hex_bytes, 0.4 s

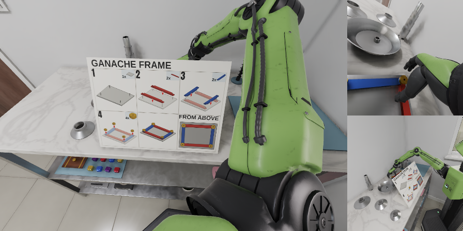R 40 409 643, 0 100 0, -75 0 66, 80, tips 15 -1 124, 23 94 125, 6 96 125, -10 40 66. Base. Head -38 48. Camera 448, 0 74 67, 100 0 0

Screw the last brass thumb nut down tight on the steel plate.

7FA8118148187C27E28C68028BF8027FF7478017FF746801800800800800800800800800
